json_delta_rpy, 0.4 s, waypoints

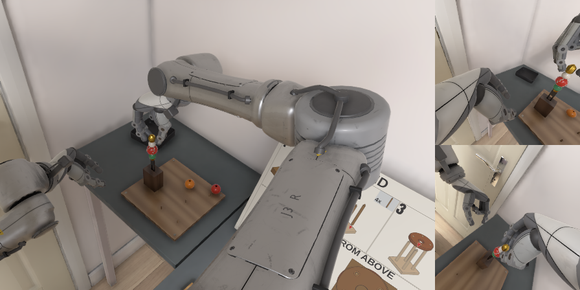R 678 52 186, 0 -1 -100, 16 99 -1, 19, tips 16 33 133, 26 68 135, 7 68 135, -11 46 60. L 585 151 92, 46 -48 -75, -72 -70 0, 15, tips 15 -29 135, 17 -72 135, 7 -47 80, -11 -44 71. Base. Camera 128 -264 737, 72 20 -67, 35 -93 10

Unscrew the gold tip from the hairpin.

{"right": {"position": {"x": -2.9, "y": 1.3, "z": -1.9}, "rotation": {"roll": 0.8, "pitch": 0.2, "yaw": -29.4}, "grip": 0.20, "thumb": {"thumb_x": 0.0, "thumb_y": -1.1, "thumb_z": 1.0}, "index": {"index_x": 0.0, "index_y": 0.4, "index_z": 0.0}, "middle": {"middle_x": 0.0, "middle_y": 0.8, "middle_z": 0.0}, "ring": {"ring_x": 0.1, "ring_y": -2.1, "ring_z": 10.0}}, "left": {"position": {"x": -0.2, "y": 1.5, "z": -1.5}, "thumb": {"thumb_x": 0.0, "thumb_y": -0.1, "thumb_z": 0.0}, "index": {"index_x": -0.2, "index_y": -0.4, "index_z": 0.0}, "middle": {"middle_x": -0.1, "middle_y": 0.1, "middle_z": 0.8}, "ring": {"ring_x": 0.0, "ring_y": 0.0, "ring_z": 0.1}}}
